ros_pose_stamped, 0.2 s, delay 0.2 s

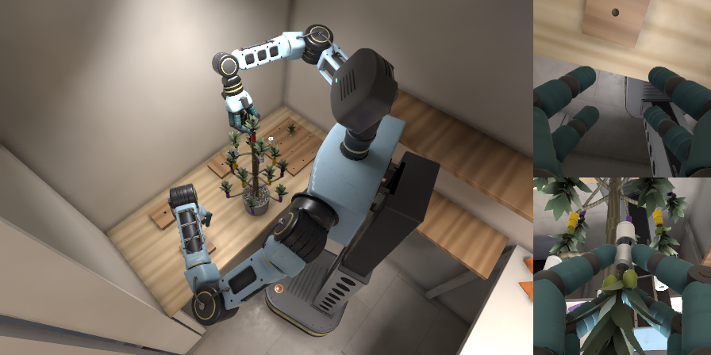R 412 -73 465, -40 14 -91, -34 -94 0, 8, tips 19 -10 131, 19 14 130, -19 7 128, -19 -5 128. L 431 245 244, 0 0 -100, 0 -100 0, 39, tips 19 28 131, 19 -28 131, -19 -28 131, -19 28 131. Base. Camera 16 495 1201, 27 -49 -83, -87 -50 1
right_pose: {position: {x: 0.4122, y: -0.0732, z: 0.4650}, orientation: {x: -0.962, y: 0.166, z: 0.213, w: 0.038}}
right_gripper: {position: 0.0078}
right_thumb: {thumb_x: 0.0186, thumb_y: -0.0104, thumb_z: 0.1309}
right_index: {index_x: 0.0186, index_y: 0.0135, index_z: 0.1302}
right_middle: {middle_x: -0.0186, middle_y: 0.0073, middle_z: 0.1281}
right_ring: {ring_x: -0.0186, ring_y: -0.0053, ring_z: 0.1282}
left_pose: {position: {x: 0.4305, y: 0.2447, z: 0.2441}, orientation: {x: 1.000, y: 0.000, z: -0.001, w: 0.000}}
left_gripper: {position: 0.0388}
left_thumb: {thumb_x: 0.0186, thumb_y: 0.0275, thumb_z: 0.1312}
left_index: {index_x: 0.0186, index_y: -0.0275, index_z: 0.1309}
left_middle: {middle_x: -0.0186, middle_y: -0.0275, middle_z: 0.1309}
left_ring: {ring_x: -0.0186, ring_y: 0.0277, ring_z: 0.1312}
base: {forward: 0.0000, left: 0.0000, turn_left: 0.000}

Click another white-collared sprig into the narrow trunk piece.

right_pose: {position: {x: 0.4126, y: -0.0731, z: 0.4693}, orientation: {x: -0.962, y: 0.166, z: 0.213, w: 0.038}}
right_gripper: {position: 0.0000}
right_thumb: {thumb_x: 0.0186, thumb_y: -0.0008, thumb_z: 0.1276}
right_index: {index_x: 0.0206, index_y: -0.0002, index_z: 0.1250}
right_middle: {middle_x: -0.0186, middle_y: 0.0015, middle_z: 0.1262}
right_ring: {ring_x: -0.0186, ring_y: -0.0002, ring_z: 0.1260}
left_pose: {position: {x: 0.4305, y: 0.2449, z: 0.2440}, orientation: {x: 1.000, y: 0.000, z: -0.001, w: 0.000}}
left_gripper: {position: 0.0391}
left_thumb: {thumb_x: 0.0186, thumb_y: 0.0279, thumb_z: 0.1313}
left_index: {index_x: 0.0186, index_y: -0.0277, index_z: 0.1317}
left_middle: {middle_x: -0.0186, middle_y: -0.0277, middle_z: 0.1317}
left_ring: {ring_x: -0.0186, ring_y: 0.0276, ring_z: 0.1315}
base: {forward: 0.0002, left: -0.0002, turn_left: 0.000}
